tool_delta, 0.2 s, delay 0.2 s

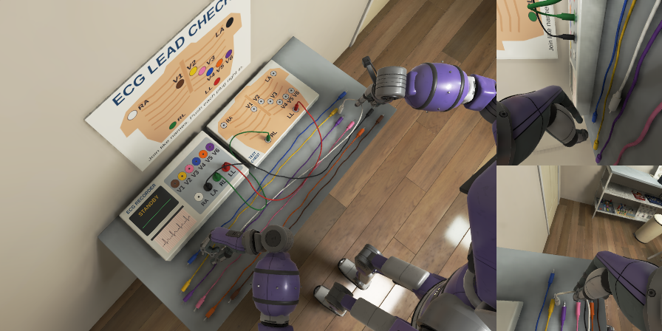R 337 954 492, -42 91 1, 81 37 45, 0, tips 12 40 126, 17 51 125, 6 44 67, -10 42 59. L -118 996 32, -57 57 -59, 75 8 -65, 6, tips 15 -32 124, 16 -62 126, 6 -44 74, -10 -41 66. Base. Camera 1054, -1 96 29, 100 1 0

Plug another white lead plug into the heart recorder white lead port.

R500500500500500500501t503512497i501492497m500500500r500500500 L500500500500500500501i500499501m500500500r500500500 B500500500
